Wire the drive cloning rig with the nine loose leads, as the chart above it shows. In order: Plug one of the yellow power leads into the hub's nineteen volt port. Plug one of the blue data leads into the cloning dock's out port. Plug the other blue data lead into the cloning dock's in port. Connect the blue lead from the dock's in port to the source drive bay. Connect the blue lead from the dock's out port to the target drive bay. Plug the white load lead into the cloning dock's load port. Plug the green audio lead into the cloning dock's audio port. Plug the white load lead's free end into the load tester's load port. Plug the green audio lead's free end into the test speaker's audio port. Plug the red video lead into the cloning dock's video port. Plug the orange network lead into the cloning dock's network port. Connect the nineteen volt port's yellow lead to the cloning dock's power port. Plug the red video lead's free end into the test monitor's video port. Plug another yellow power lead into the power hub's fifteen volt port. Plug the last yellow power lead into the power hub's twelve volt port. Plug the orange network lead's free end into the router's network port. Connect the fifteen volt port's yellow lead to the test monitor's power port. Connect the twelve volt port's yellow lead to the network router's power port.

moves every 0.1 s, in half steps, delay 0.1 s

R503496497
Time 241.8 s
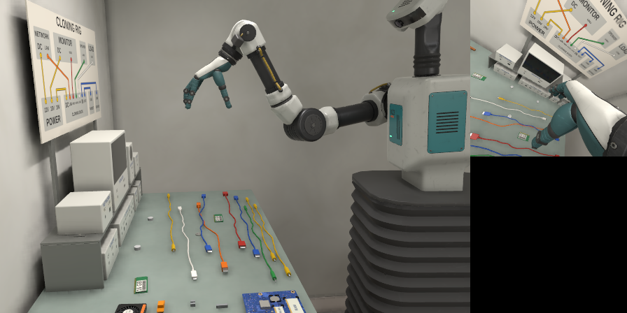C512 R483519523500600500400500500096t515488623i521606624m504606625r487607622l472604602e553534521

Rm500498500
Ri498500500m500481499r500489501l500498501
Ri496500500m500456485r500458494l502476507
Ri495500500m502445462r502437467l506446496
Rm502459456r503450448l507439468
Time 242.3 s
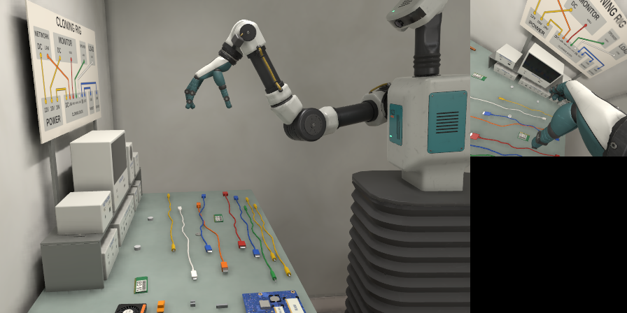C512 R483519523500600500400500500091t515488623i519605624m504583622r487590622l472597606e553534521

Ri498500500m502483469l505462455
Rl501489465
Rm500499494l500500486
Rm500500496r500501495l501500495
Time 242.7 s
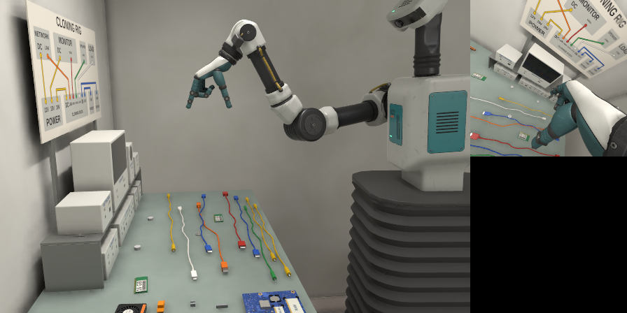C512 R483519523500600500400500500072t515488623i516605624m506544578r490540571l479538566e553534521

R503492499l501501497
R503482499l500501497e501484503
R503466499r500500499l500501499e506468502
R505448498e507450503
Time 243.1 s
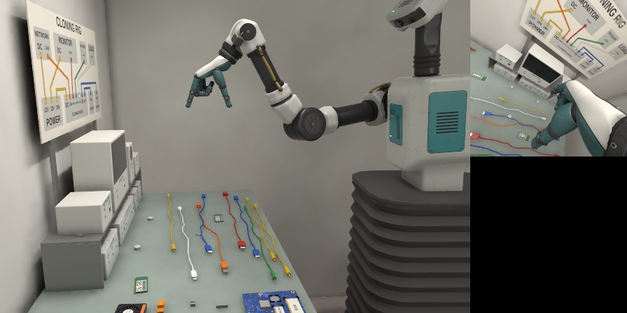C512 R483519523501600500400501500072t515488623i515605624m506544575r490541567l479539560e553533521

R505440498e507442505
R503442497e505442504
R501444498e505444504
R501450498e506450502
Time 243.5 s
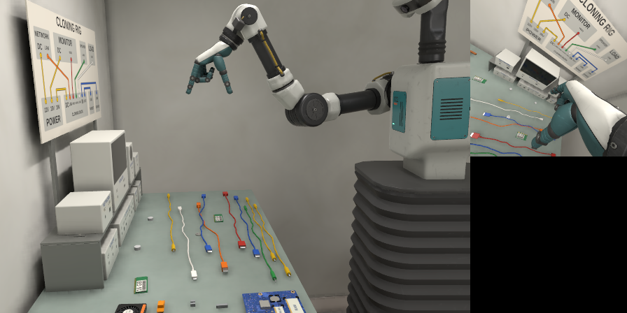C512 R483508523500600500400500500072t515488623i515605624m506544575r490541566l479539560e554522522

R501452498e506452502
R502458496e506456501
R502454496e506454502
R501458498e506458502
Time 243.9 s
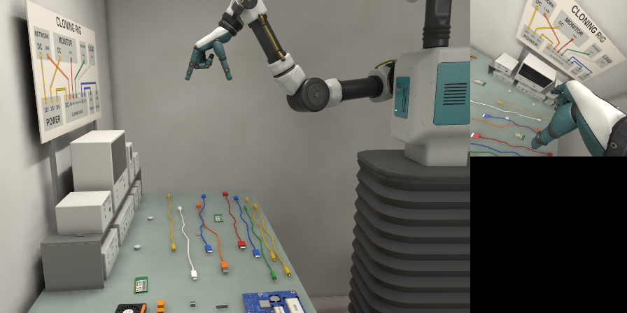C512 R483499523500600500400500500072t515488623i515606624m506544575r490541566l479539560e555512522

R503456499e504456502
R503456499e504456502
R502452496e504454502
R502456496e502456501
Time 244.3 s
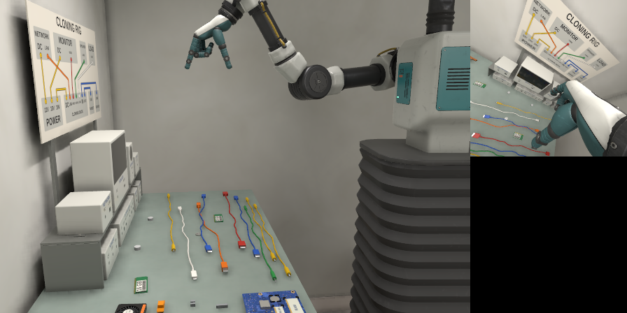C512 R483490523500600500400500500072t515488623i515606624m506544575r490541566l479539560e556503522

R502464496e504464500
R501476498e504474500
hold
R503498497
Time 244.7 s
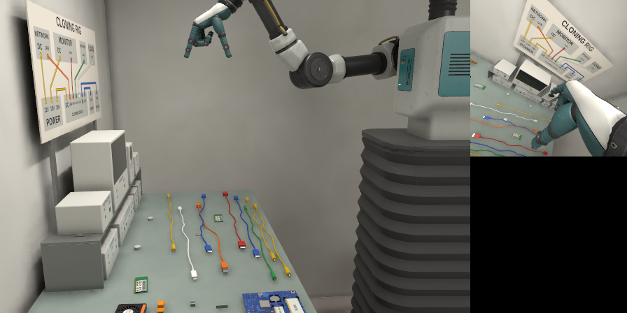C512 R482483523500600500400500500072t515488623i515606624m506544575r490541566l479539560e556495523

hold
hold
hold
hold
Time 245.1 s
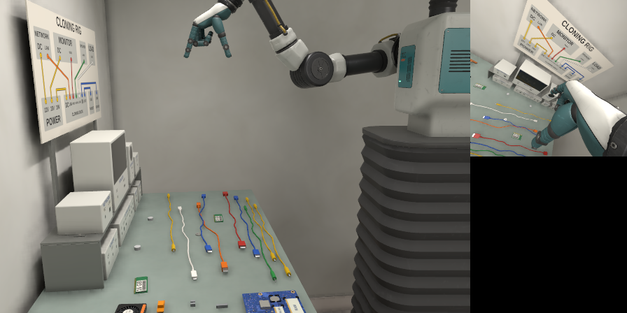C512 R482484523500600500400500500072t515488623i515606624m506544575r490541566l479539560e556495522

B500499503
B501498510
B502497518
B503496527
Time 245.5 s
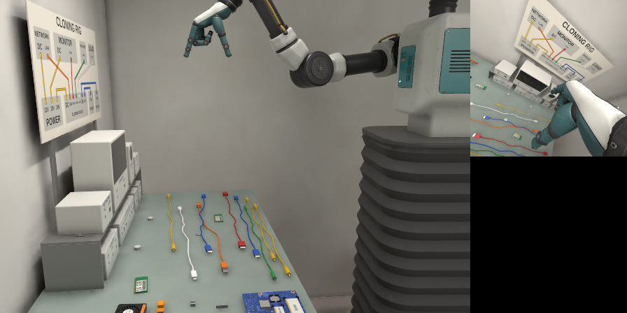C512 R482484521500600500400500499072t515488623i515606624m506544575r490541566l479539560e556495522

B503494535
B504493543
B505492550
B506491557
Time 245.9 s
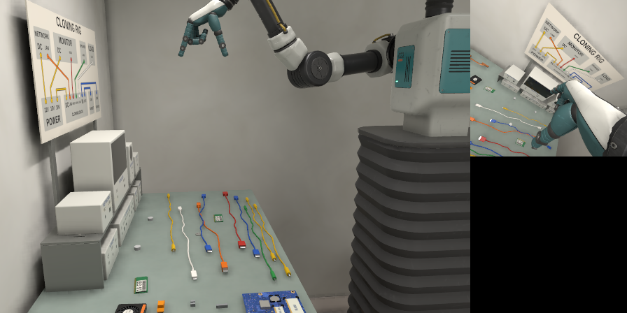C512 R480484509500600500401500489072t515488623i515606624m506544575r490541566l479539560e554495516

B507489563
B507488569
B507488573
B508488578
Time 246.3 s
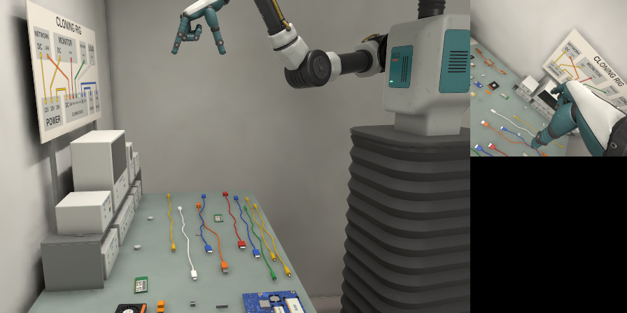C512 R480484485500600500404500472072t515488623i515606624m506544575r490541566l479539560e551495506

B509487581
B509486583
B509486585
B509486587
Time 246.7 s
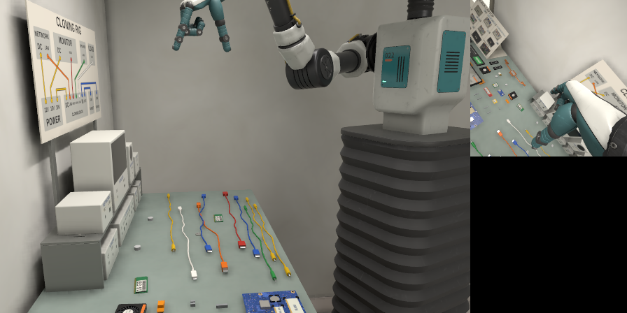C512 R486484455501600500413500450072t515488623i515606624m506544575r490541566l479539560e550495492

B509486585
B509486584
B509486583
B508487581
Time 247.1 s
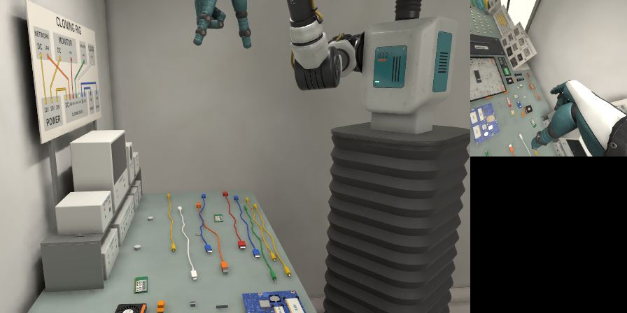C512 R500483426501600500428500430072t515488623i515606624m506544575r490541566l479539560e553495477

B508488578
B508488573
B507489568
B506490562
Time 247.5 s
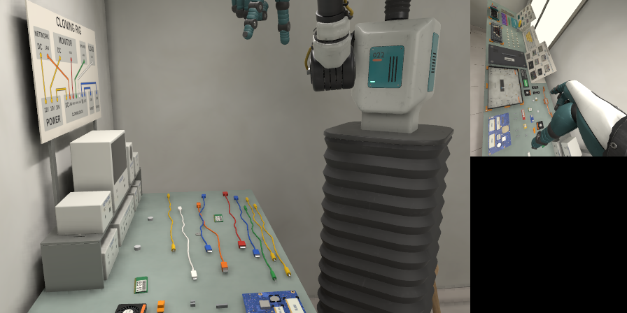C512 R518483402500600500446500416072t515488623i515606624m506544575r490541566l479539560e558495464

B506491555
B505492548
B504493541
B503494532
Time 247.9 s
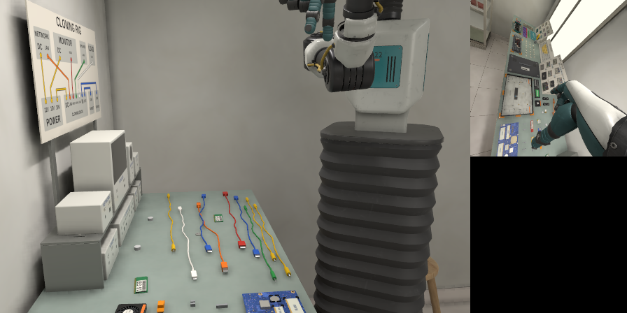C512 R535483388500600500461500408072t515488623i515606624m506544575r490541566l479539560e564495456

B502496524
B501498516
B501499508
hold
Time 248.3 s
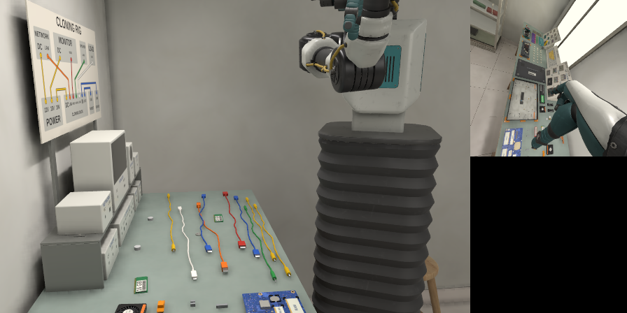C512 R543483383500600500468500405072t515488623i515606624m506544575r490541566l479539560e567495453

hold
hold
hold
hold
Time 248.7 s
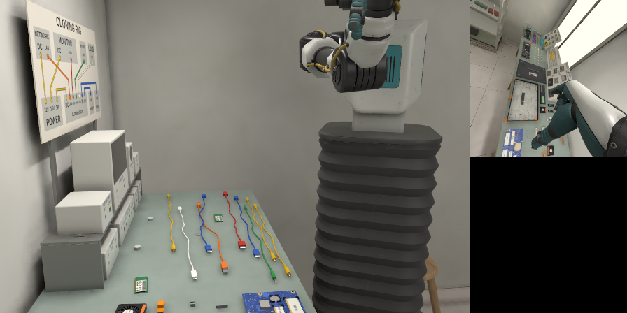C512 R544483383500600500468500405072t515488623i515606624m506544575r490541566l479539560e567495453

R461524500489512504500
R419550500479522508500
R391568505473530512500
R389562515473530517500
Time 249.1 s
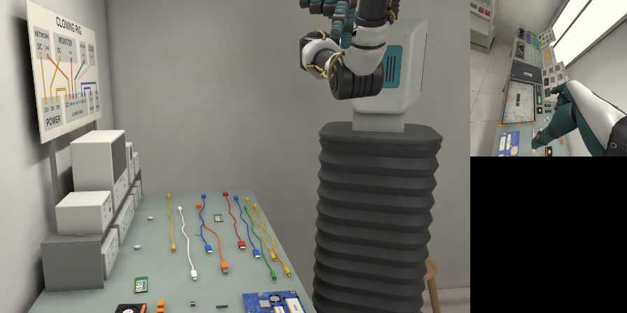C512 R536488382498600494462494408072t515488623i515606624m506544575r490541566l479539560e565501454

R392562528476528520500
R395560537477528523500
R401556547480526526500
R404554557483526530500
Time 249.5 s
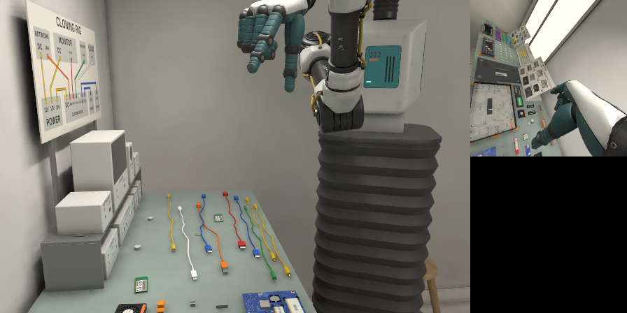C512 R514501386484596479447474419072t515488623i515606624m506544575r490541566l479539560e560520460

R407552565487524536500
R406554571492524540500
R411554575496520546500
R418554580500516550500
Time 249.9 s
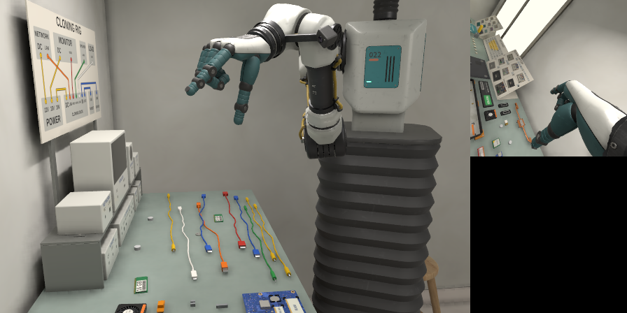C512 R494511397459588474443454432072t515488623i515606624m506544575r490541566l479539560e555537472

R426554581508510558500
R436552577513506560500
R463534551510502541500
hold
